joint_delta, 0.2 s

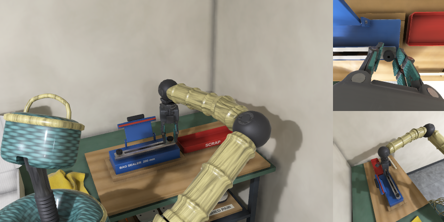R joints 124 30 65 92 119 83 31, 776 -90 956, 0 1 -100, 38 -92 -1, 36. Torso joints 435. Camera -472 -502 1777, 84 28 -47, 30 -95 -3

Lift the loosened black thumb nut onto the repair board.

R528488460501527474752500
